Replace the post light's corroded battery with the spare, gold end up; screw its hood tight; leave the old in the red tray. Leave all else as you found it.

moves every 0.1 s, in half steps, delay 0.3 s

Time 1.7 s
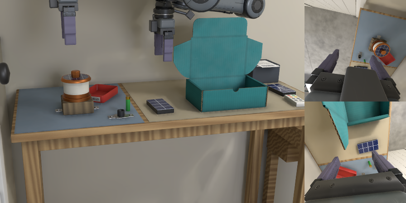C518 R510575597500600500526500403094e588534641 L445550532500600500474500597094e531515515

hold
B499496506
B497487520
B494476538
B493468552
B493464557
B493466553
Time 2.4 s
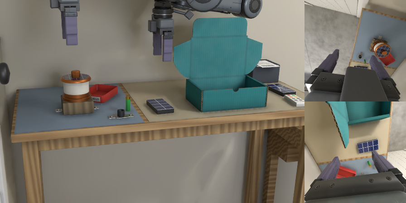C518 R509575597500600500529500404094e586534643 L446550530500600500470500596094e532515516

B494474541
B496486523
hold
hold
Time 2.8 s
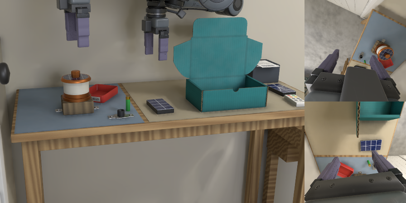C518 R503575600500600500545500411094e572534657 L452550524500600500455500589094e540516524

hold
hold
hold
R491500496500504500460
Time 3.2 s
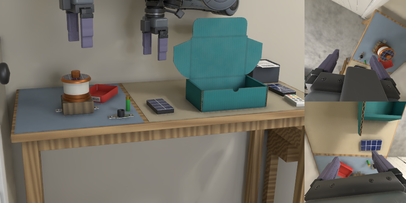C518 R503575600500600500547500412094e569534660 L454550523500600500453500588094e542515526

R477500490500510500460
R456498482500518500460
R439498474500526500500
R427500471500532500500
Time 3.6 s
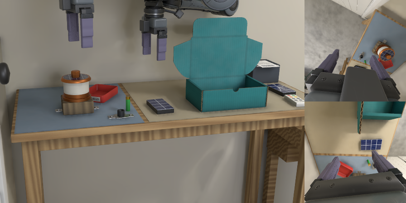C518 R502575600500600500546500411094e568534660 L454550523500600500453500588094e542515525

R426500469500532500462
R424498468500532500500
R423498470500534500500
R423498470499534502500
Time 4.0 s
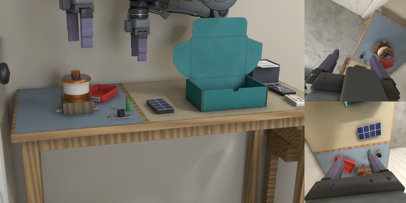C518 R488575594500600500525500403063e558538651 L454550523500600500453500588094e542515525

R424500468499534502500
R424500468502532501500
R424498468502532501500
R423498470499534502500
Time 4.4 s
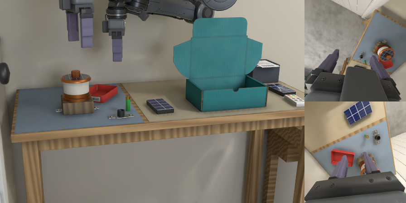C518 R473575587501600500503500400046e543541641 L454550523500600500453500588094e542515526

R424498468499534502500
R429498472500530500500
R435498474500528500500
R453500480499520502500
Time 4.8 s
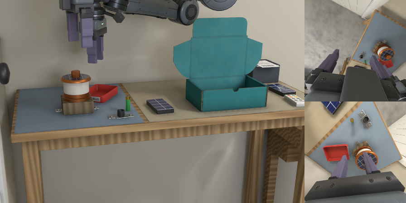C518 R454574579500600500474500403046e528539631 L454550523500600500453500588094e542515526

R471500486499512502500
R488500496500506500500
R496500499
hold
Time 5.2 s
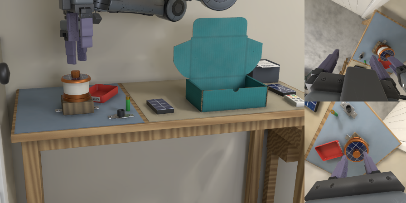C518 R441574574500600500457500410046e516535623 L454550523500600500453500588094e542515526

hold
R502508501500506500500
R502518501500514500500
R502526501500522500500
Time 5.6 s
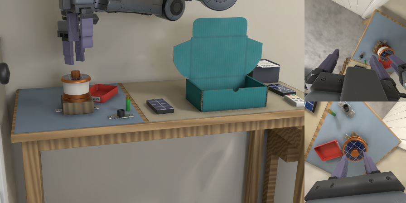C518 R440574574500600500455500410046e514534622 L454550523500600500453500588094e542515525

R502530501500528500500
R500530500500532500500
R500528500500532500500
R497524500500526503500
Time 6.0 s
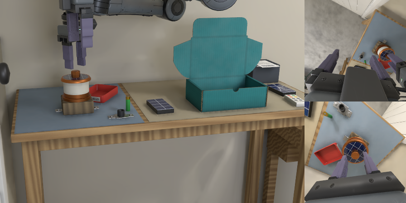C518 R441579574500600500444500417046e515534622 L454550523500600500453500588094e542515525

R499520502502524501500
R500510500500536500500
R500502500500554500500
R500500500500578500500
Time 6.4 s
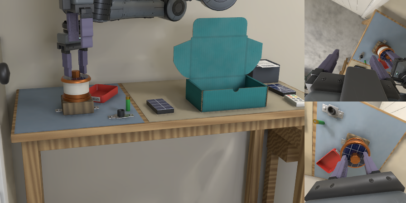C518 R440585574500600500427500431046e516534622 L454550523500600500453500588094e542515525

R500500500500598500500
R500500500500606500500
R500500500500606500500
R500500500500606500500
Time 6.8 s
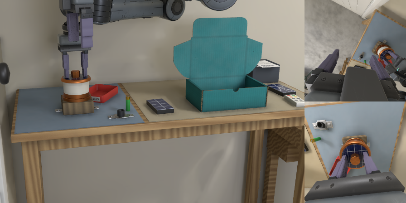C518 R440585574500600500403500474046e514533621 L454550523500600500453500588094e542515525

R500498500500604500500
R500500500500586500500
R500500500500564500500
R500500500500534500500
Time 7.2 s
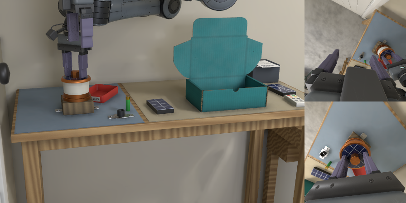C518 R441585574500600500415500553046e511531619 L454550523500600500453500588094e542515525

R500500500
hold
R500500500500500500460
R500500500500500500460
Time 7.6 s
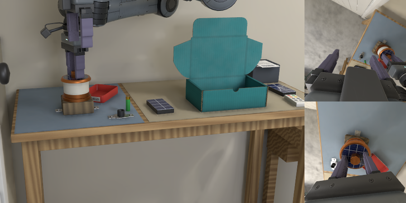C518 R441585574500600499442500582046e508530616 L454550523500600500453500588094e542515525

R500500500501500498460
hold
R499500502500500500465
R500500500
hold
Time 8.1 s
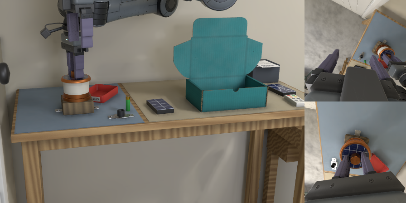C518 R441585574500600500443500582029e508530616 L454550523500600500453500588094e542515525

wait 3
R500500500500466500500
R500500500500430500500
R500500500500408500500
R500500500500396500500
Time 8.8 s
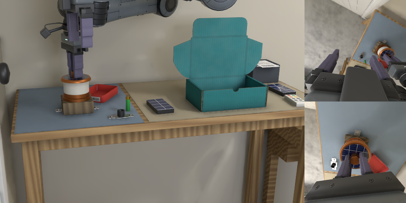C518 R441585574500600500440500580027e508529616 L454550523500600500453500588094e542515525

R500500500500390500500
R500500500500392500500
R500500500500392500500
R501500498500392500500
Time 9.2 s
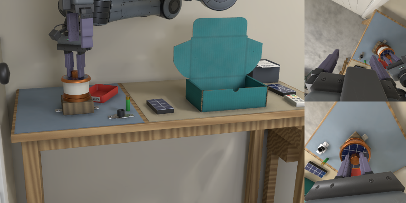C518 R441585574500600500402500520027e511532619 L454550523500600500453500588094e542515526

R501500498500392500500
R501500498500392500500
R501500498500392500500
R501500498500392500500
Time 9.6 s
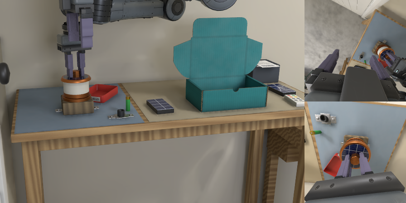C518 R440585574500600500419500441027e515534621 L454550523500600500453500588094e542515526

R501500498500392500500
R503500500500392500500
R502500501500392500500
R502500501500392500500
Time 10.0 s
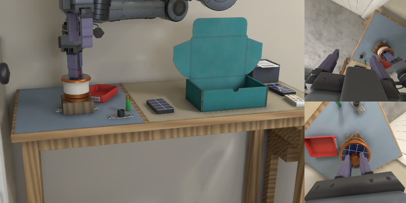C518 R440585574500600500490500401027e517535622 L454550523500600500453500588094e542515526

R502500501500390500500
R502500501500390500500
R502500501500392500500
R502500501501392498500
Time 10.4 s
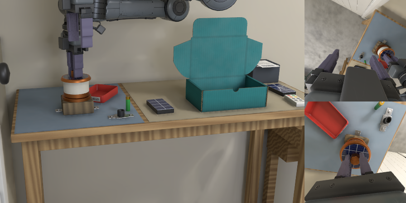C518 R440585574500600500567500426027e518535621 L454550523500600500453500588094e542515525

R502500501501392498500
R502500501500392500500
R502500501500392500500
R500500500500392500500
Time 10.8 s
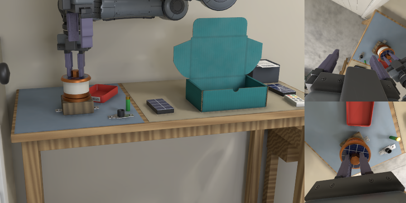C518 R440585574500600500599500490027e517534619 L454550523500600500453500588094e542515525

R500500500502392501500
R500500500502392501500
R500500500500392500500
R500500500500392500500e489494494
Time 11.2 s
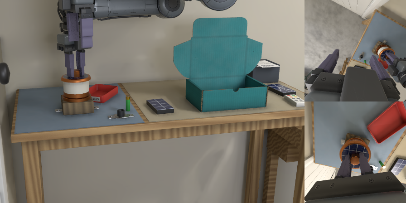C518 R441585574500600500574500567027e514532616 L454550523500600500453500588094e542515525

R500500500500392500500e502500501
R500500500500392500500e502500501
R500500500500390500500e500500500
R500500500500392500500e498500499
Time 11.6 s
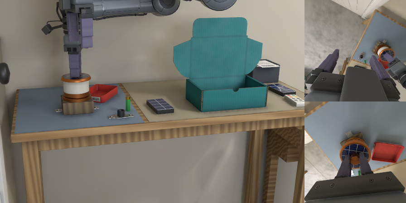C518 R441585574500600500490500600027e510530614 L454550523500600500453500588094e542516526

R500500500500404500500
R500500500500422500510e492496497
R500500500500454500500
R500500500500484500500
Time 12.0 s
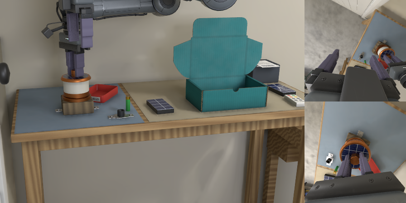C518 R441585574500600500421500561027e510530614 L454550523500600500453500588094e542515525

hold
R500500500500506500500
R500500500500534500500
R500500500500566500500
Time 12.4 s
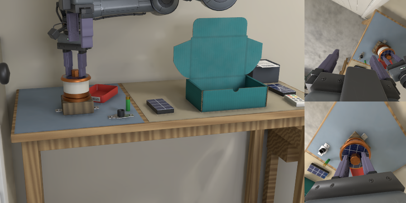C518 R441585574500600500406500535037e509529613 L454550523500600500453500588094e542515525

R500500500500590500500
R500500500500604500500
R500500500502608501500
R500500500502608501500
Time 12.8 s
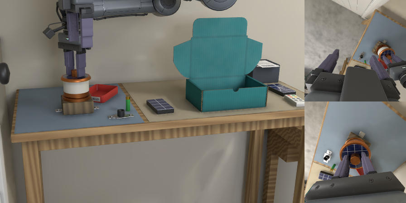C518 R441585574500600500424500565037e510530614 L454550523500600500453500588094e542515525

R500500500499608502500
R500500500499608502500
R500500500500608500500
R500500500500608500500
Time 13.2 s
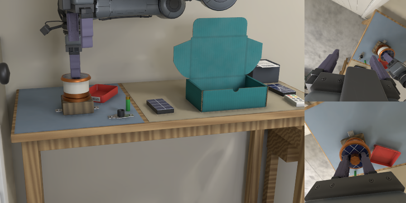C518 R440585574500600500497500600037e514532617 L454550523500600500453500588094e542515526

R500500500500608500500
R500500500500608500500
R500500500500608500500
R500500500500610500500
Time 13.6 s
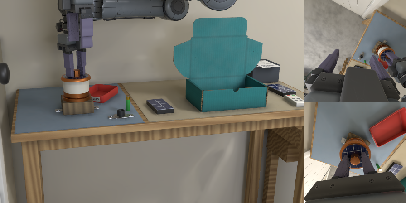C518 R441585574500600500572500569037e517534619 L454550523500600500453500588094e542515526

R500500500500608500500
R500500500500608500500
R500500500500608500500
R500500500501608498500
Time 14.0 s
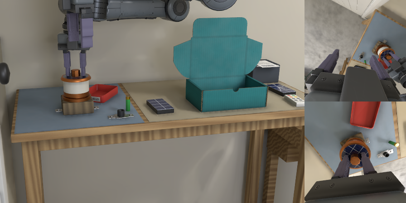C518 R441585574500600500600500493037e518535621 L454550523500600500453500588094e542515526

R500500500501610498500
R500500500500610500500
R500500500500608500500
R500500500500608500500
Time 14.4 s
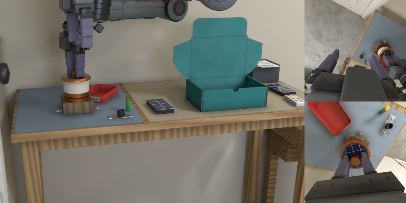C518 R441585574500600500562500421037e517535622 L454550523500600500453500588094e542515525

R500500500500608500500e478490493
R500500500500608500500
R498498499500608500500
R500500500501608498500
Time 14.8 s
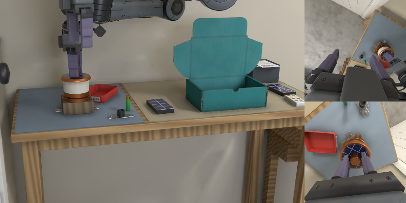C518 R441585574500600500483500402037e514534621 L454550523500600500453500588094e542515525

R500500500500608500500
R500500500500608500500e490492493
R500500500500608500500e498498499
R500500500501608498500e499498502
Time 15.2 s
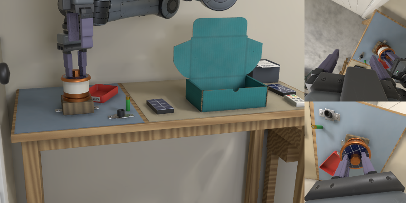C518 R441585574500600500415500447037e510531619 L454550523500600500453500588094e542516525

R500500500500610500500e499500502
R500500500500608500500e500500500
R500500500500596500500e500500500
R500500500500580500500
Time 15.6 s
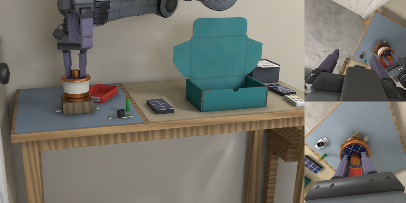C518 R441585574500600500404500527037e508530618 L454550523500600500453500588094e542516525

R500500500500546500500e500500500
R500500500500514500500
R502500501500502500500
R500500500500500500463
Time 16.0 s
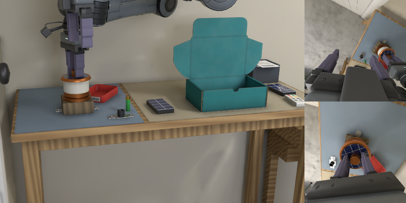C518 R441585574500600500441500580037e508530617 L454550523500600500453500588094e542516525

hold
hold
hold
hold
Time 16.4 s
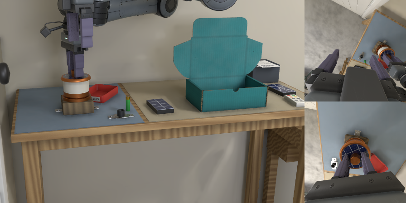C518 R441585574500600500443500582037e508530618 L454550523500600500453500588094e542516525

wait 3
R500500500500474500500
R500500500500446500500
R500500500500420500500
R500498500500402500500
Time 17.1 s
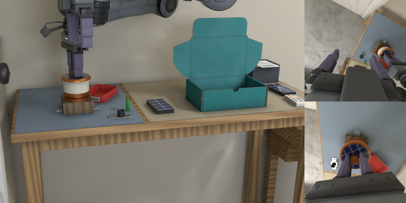C518 R441585574500600500443500582027e508530618 L454550523500600500453500588094e542516525

R500498500500394500500
R500498500500392500500
R501498498500392500500
R501498498500392500500
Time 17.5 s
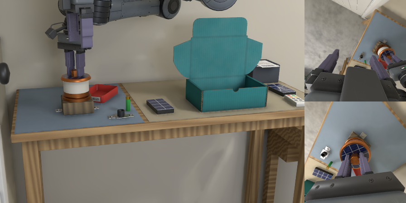C518 R441585574500600500407500537027e511532620 L454550523500600500453500588094e542516526

R501498498500392500500
R501498498500392500500
R501498498500392500500
R501498498500392500500
